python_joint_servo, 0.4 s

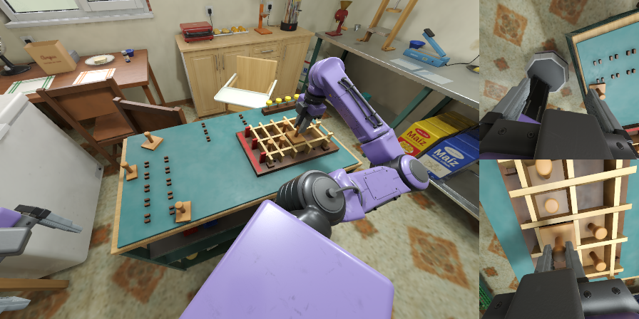R joints 110 131 96 115 -35 -144 -18, 209 -602 139, 7 2 -100, 85 -52 5, 22. L joints 159 33 52 116 -9 -95 116, 370 110 250, 0 0 -100, 48 -88 0, 94. Torso joints 671. Base. Head -52 52. Camera 96 -60 560, 38 -49 -78, -79 -61 0
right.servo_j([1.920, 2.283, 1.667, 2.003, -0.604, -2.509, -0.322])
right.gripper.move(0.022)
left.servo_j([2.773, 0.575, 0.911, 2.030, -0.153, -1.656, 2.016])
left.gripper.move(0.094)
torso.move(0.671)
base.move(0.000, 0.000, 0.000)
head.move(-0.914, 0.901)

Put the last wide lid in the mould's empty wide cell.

right.servo_j([1.850, 2.251, 1.675, 2.001, -0.610, -2.505, -0.300])
right.gripper.move(0.001)
left.servo_j([2.775, 0.576, 0.911, 2.033, -0.153, -1.656, 2.017])
